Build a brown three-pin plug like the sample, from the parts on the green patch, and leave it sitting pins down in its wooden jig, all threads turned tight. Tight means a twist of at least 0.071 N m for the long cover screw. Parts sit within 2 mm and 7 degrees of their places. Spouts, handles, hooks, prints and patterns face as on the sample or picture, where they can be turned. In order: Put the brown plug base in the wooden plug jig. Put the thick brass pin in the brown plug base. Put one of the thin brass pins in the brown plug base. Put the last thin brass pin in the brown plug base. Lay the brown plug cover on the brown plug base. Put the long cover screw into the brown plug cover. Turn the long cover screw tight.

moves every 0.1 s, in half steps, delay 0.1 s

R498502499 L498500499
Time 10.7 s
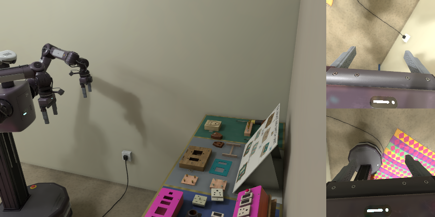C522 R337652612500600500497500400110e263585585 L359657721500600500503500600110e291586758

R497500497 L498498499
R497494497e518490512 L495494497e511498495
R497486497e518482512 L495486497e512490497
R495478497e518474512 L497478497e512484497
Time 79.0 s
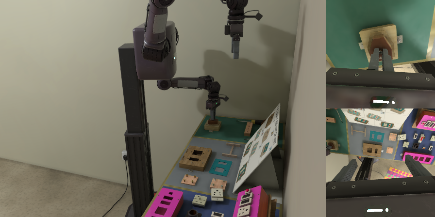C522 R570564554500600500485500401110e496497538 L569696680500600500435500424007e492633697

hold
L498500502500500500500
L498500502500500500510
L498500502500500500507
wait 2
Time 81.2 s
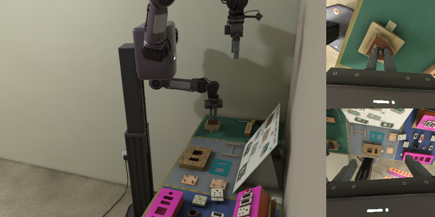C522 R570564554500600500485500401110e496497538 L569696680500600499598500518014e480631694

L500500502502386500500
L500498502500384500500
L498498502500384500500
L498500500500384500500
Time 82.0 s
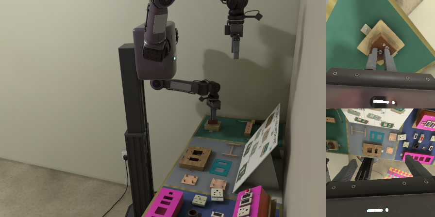C522 R570565554500600500485500401110e496497538 L569696680500600500462500592014e483632693

L498498502502384500500
L498498502502384500500
L497500504500384500500
L498500502500386500500e513502486
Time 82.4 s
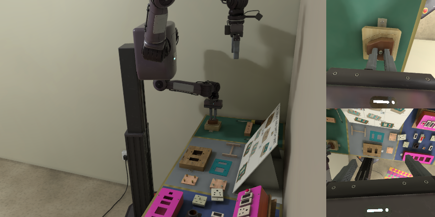C522 R570564554500600500485500401110e496497538 L569696680500600500404500527014e488633691

L498500500500386500500e504500501
L498500502500384500500e504500501
L498498502500384500500e504500501
L500498502500384500500e502500500
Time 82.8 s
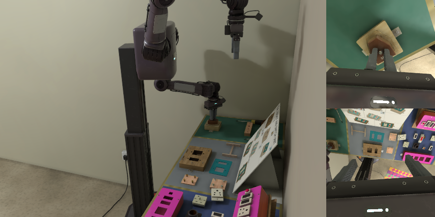C522 R570564554500600500485500401110e496497538 L569697680500600500418500443014e489633690

L500500502500384500500e502502498
L498500502500384500500e502502498
L498498502500384500500e502502498
L498498502500384498500e507502495
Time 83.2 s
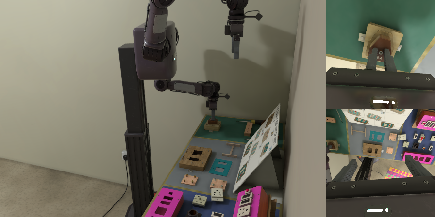C522 R570565554500600500485500401110e496497538 L569696680500600500493500400014e489633690

L500500500500392498486e510502492
L500500500500434500500
L498500502500478500500
L497500504500496500500
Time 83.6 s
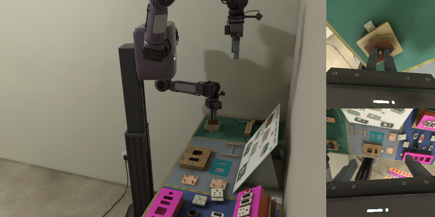C522 R570564554500600500485500401110e496497538 L569696680500600500553500415012e490633689

hold
L498500502
L498500502500508500500
L498500502500550500500
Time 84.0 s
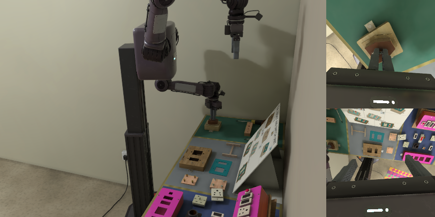C522 R570564554500600500485500401110e496497538 L569696680500600500553500415007e490633688

L498500502500594500500
L498500502500612500500
L498500502500616500500
L498500502500616500500
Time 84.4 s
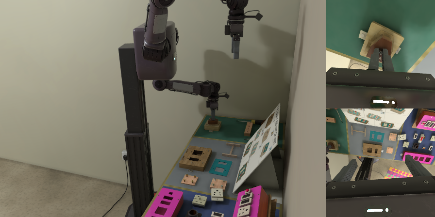C522 R570565554500600500485500401110e496497538 L569696680500600500486500401007e487633692

L498500502500616500500
L498500502500616500500
L500500502500616500500
L500500502500614500500
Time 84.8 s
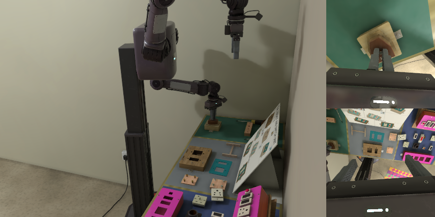C522 R570564554500600500485500401110e496497538 L569696680500600500414500450007e482632694

L498500502498614500500
L498500502498616500500
L500500502500616500500
L500500502500616500500
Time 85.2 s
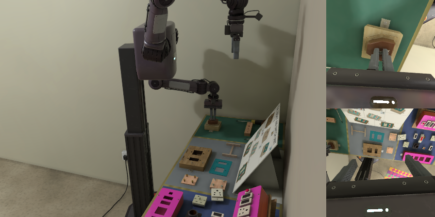C522 R570564554500600500485500401110e496497538 L569696680500600500406500535007e480631694

L498500502500614500500
L498500502500614500500
L500500502500616500500
L500500502500616500500
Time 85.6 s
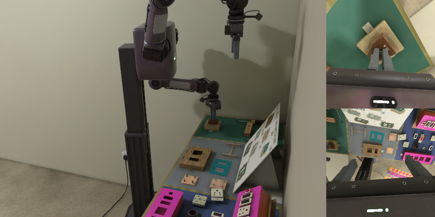C522 R570564554500600500485500401110e496497538 L569697680500600500469500595007e480631695

L500500502500616500500
L500500502500616500500e526506501
L500500502500616500500
L500500502500614500500
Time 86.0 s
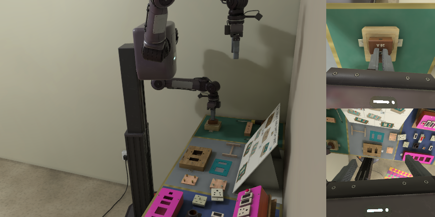C522 R570564554500600500485500401110e496497538 L569697680500600500555500584007e483632695

L498500500500614500500
L498500500500616500500
L498500502500616500500
L500500502500616500500e518502503
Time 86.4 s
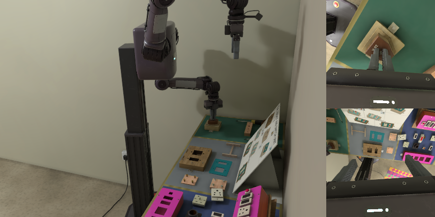C522 R570564554500600500485500401110e496497538 L569697680500600500600500510007e488633696

L500500502500614500500e502500498
L498500502500614500500e502500500
L498500502500616500500e504500503
L498500502500616500500e504500501
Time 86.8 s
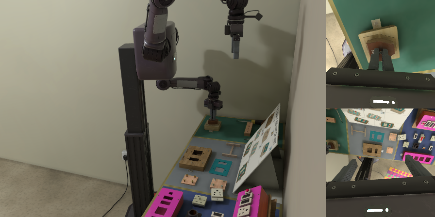C522 R570564554500600500485500401110e496497538 L569697680500600500570500429007e490633696

L498500502500616500500e504500499
L498500500500616500500e504500499
L498500500500616500500e504500501
L498500502500616500500e505500503
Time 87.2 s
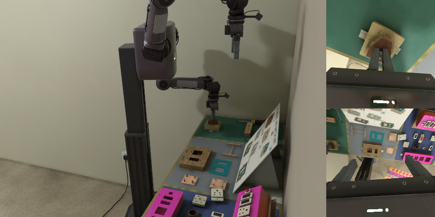C522 R570564554500600500485500401110e496497538 L569697680500600500489500401007e490633696

L498500502500608500500e513500505
L498500502500568500500
L498500502500524500500
hold
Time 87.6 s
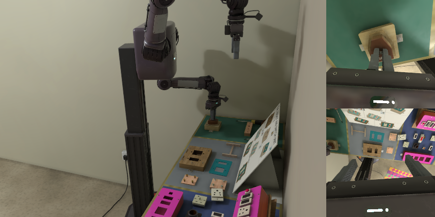C522 R570564554500600500485500401110e496497538 L569697680500600500432500427007e492633698

hold
L498500502500498500510
L498500502500498500507
L498500502500500500500
hold
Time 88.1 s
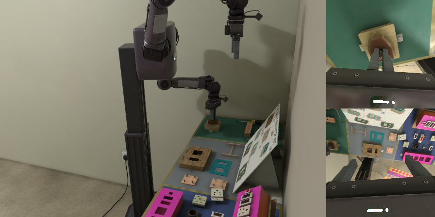C522 R570564554500600500485500401110e496497538 L569697680500600500432500426010e492633698

hold
hold
L500498500500474500500
L500498500500426500500
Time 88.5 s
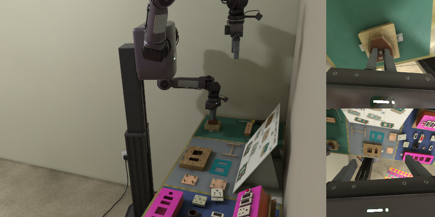C522 R570564554500600500485500401110e496497538 L569697680500600500434500425014e492633698

L498500502500394500500
L496500501500384498500
L498498502500384498500
L500498502500384500500
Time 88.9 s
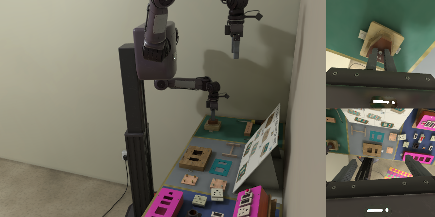C522 R570564554500600500485500401110e496497538 L569697680500600500508500400014e487633695

L500498500500386500500
L498500500500386500500
L498500502500384498500
L500498502502384498500
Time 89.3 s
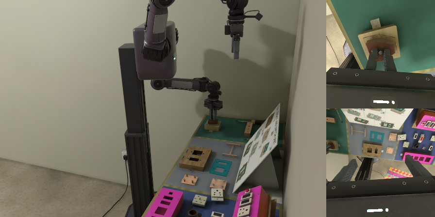C522 R570565554500600500485500401110e496497538 L569697680500600499583500444014e482632694

L498498502502386500500
L498498502500386500500
L500500502500384500500
L500500500500384500500
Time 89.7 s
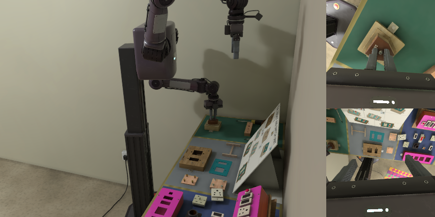C522 R570564554500600500485500401110e496497538 L569697680500600500596500529014e480631695

L498500500500384500500
L498500502500384498500
L500498502500386498500
L498498502500386500500
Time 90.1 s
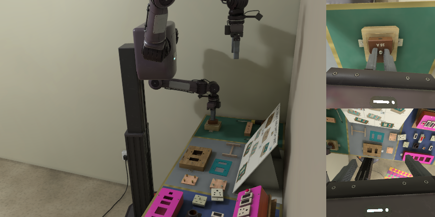C522 R570565554500600500485500401110e496497538 L569697680500600500538500593014e480631694

L498500502500384500500e524506493
L500500502500384500500
L498500502500384502500
L500498502500384500500
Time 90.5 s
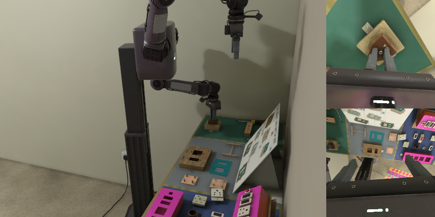C522 R570564554500600500485500401110e496497538 L569697680500600500451500587014e483632692

L498498502500386500500
L498500502500386500500
L498500502500384500500e520504494
L498500502500384500500e509500504
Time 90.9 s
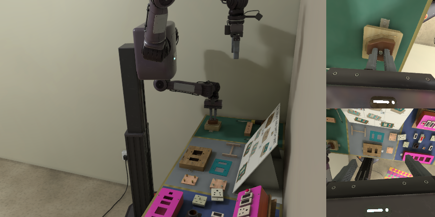C522 R570564554500600500485500401110e496497538 L569697680500600500401500517014e488633689

L499500504500384500500e505500503
L499498504500384500500e506500501
L498498502500384500500e504500503
L498500500500384500500e502500500
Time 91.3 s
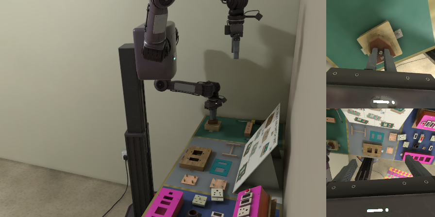C522 R570564554500600500485500401110e496497538 L569697680500600500425500434014e489633689

L498500500500384500500e502500498
L498500502500384500500e502500498
L498498502500384500500e505500497
L498498502500384500500e509502494
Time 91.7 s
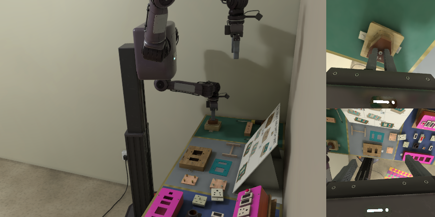C522 R570565554500600500485500401110e496497538 L569697680500600500504500400014e489633689

L500500502500410500486
L500500502500458500500
Le502500502
hold
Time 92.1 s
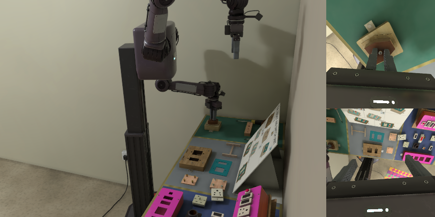C522 R570565554500600500485500401110e496497538 L569697680500600500554500416014e491633687

hold
hold
L498500502500526500500
L498500502500572500500
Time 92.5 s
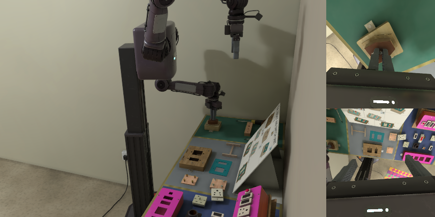C522 R570564554500600500485500401110e496497538 L569697680500600500551500414007e490633688

L498500502500606500500
L498500502500616500500
L498500502500616500500
L498500502498614500500
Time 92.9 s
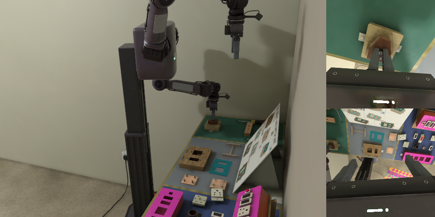C522 R570564554500600500485500401110e496497538 L569697680500600500474500403007e486632692

L498500502498616500500
L498500502500616500500
L498500502500614500500
L500500502498614500500
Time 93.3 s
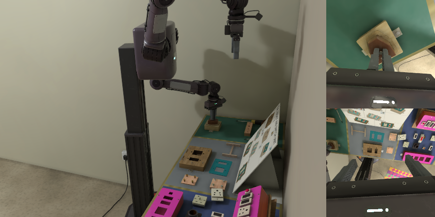C522 R570565554500600500485500401110e496497538 L569697680500600500409500459008e482631694

L500500502498616500500
L498500502500616500500
L500500502500616498500
L500500502500614500500
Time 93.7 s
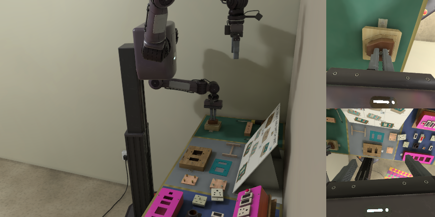C522 R570565554500600500485500401110e496497538 L569697680500600500411500546008e480631694

L500500502500614500500
L500500502500616500500
L500500502500616500500
L500500502500616500500
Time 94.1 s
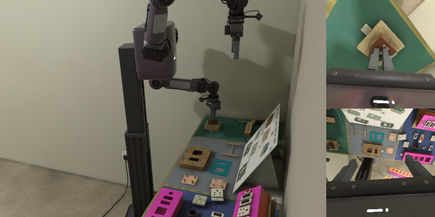C522 R570564554500600500485500401110e496497538 L569697680500600500480500598008e480631695

L500500502498616500500
L500500502500614500500e527508499
L498500502500614500500
L500500502500616500500
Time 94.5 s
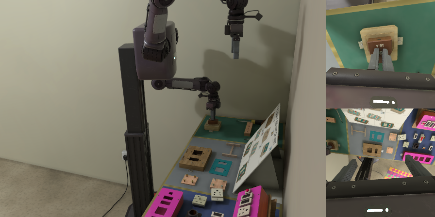C522 R570565554500600500485500401110e496497538 L569697680500600500564500577008e483632695

L500500500500616500500
L498500502500616500500
L498500502500614500500e525502509
L498500502500614500500e512500500
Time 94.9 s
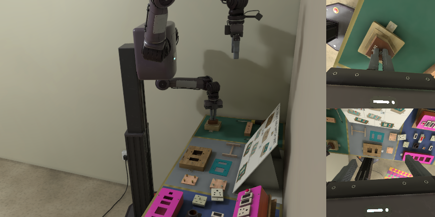C522 R570564554500600500485500401110e496497538 L569697680500600500600500499008e489633697

L498500500500616500500e504500499
L498500500500616500500e502500500
L498500502500616500500e502500500
L498500502500616500500e504500501
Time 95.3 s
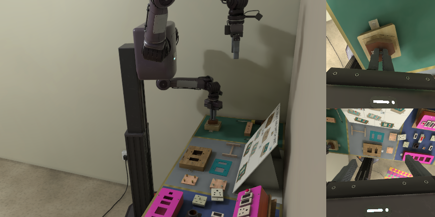C522 R570564554500600500485500401110e496497538 L569697680500600500562500422008e490633697

L498500502500616500500e502500500
L498500502500616500500e504500501
L498500502500616500500e506500501
L498500502500618500500e510500502
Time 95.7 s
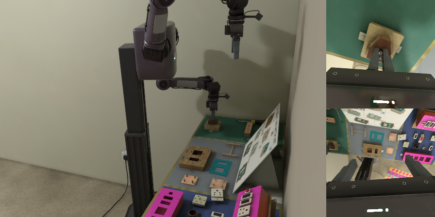C522 R570565554500600500485500401110e496497538 L569697680500600500478500402008e490633697

L498500502500590500500
L498500502500542500500
hold
hold
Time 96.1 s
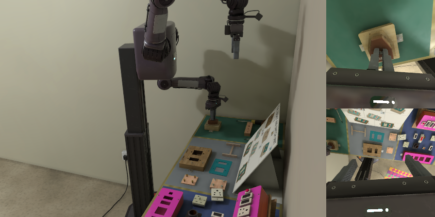C522 R570564554500600500485500401110e496497538 L569697680500600500432500426007e492633699

L498500502500530500500e503500496
L498500502500558500500
L498500502500566500500e511500504
L500500502500564500500
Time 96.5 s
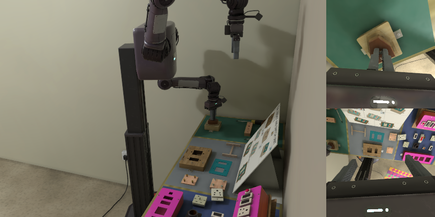C522 R570564554500600500485500401110e496497538 L569697680500600500414500448008e493633699

L500500502500540500500
hold
L498500502
hold
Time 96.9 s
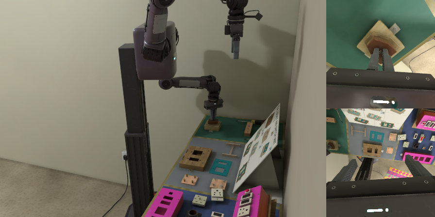C522 R570564554500600500485500401110e496497538 L569697680500600500404500471008e495633700

hold
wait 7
L498500502500500500510
L498500502500500500507
hold
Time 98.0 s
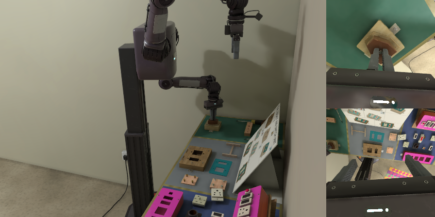C522 R570564554500600500485500401110e496497538 L569697680500600500405500470008e494633701

hold
hold
hold
hold
